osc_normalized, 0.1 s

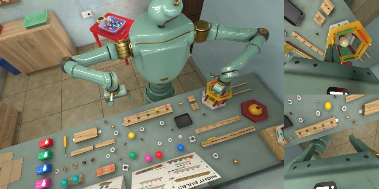R 337 -320 309, -1 0 -100, 0 -100 0, 110. L 363 287 183, 0 0 -100, -57 82 0, 2. Base. Camera 767 -185 1042, -51 0 -86, 19 98 -11

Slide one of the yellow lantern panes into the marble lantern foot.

[0.000, 0.000, 0.000, 0.000, 0.000, 0.000, -1.00, -0.002, 0.000, -0.038, 0.000, 0.000, 0.000, 1.00, 0.000, 0.000, 0.000]
